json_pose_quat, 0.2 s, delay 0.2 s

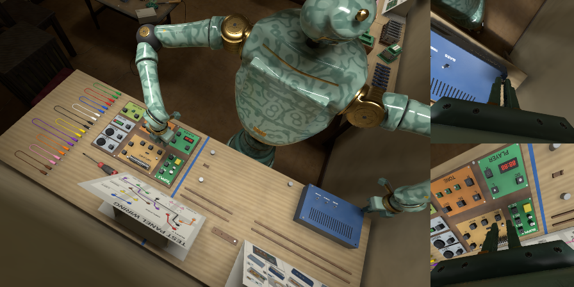R 396 -320 133, 0 0 -100, 0 100 0, 18. L 111 556 110, 1 0 -100, -47 88 0, 8. Base. Camera 679 48 1034, -41 -18 -89, -57 82 10
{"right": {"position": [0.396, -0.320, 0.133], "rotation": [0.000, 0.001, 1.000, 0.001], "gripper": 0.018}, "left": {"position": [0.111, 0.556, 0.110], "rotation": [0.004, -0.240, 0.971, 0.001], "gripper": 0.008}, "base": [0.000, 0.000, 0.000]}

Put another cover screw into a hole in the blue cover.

{"right": {"position": [0.396, -0.320, 0.132]}, "left": {"position": [0.109, 0.553, 0.100], "rotation": [-0.001, -0.240, 0.971, 0.001], "gripper": 0.000}}
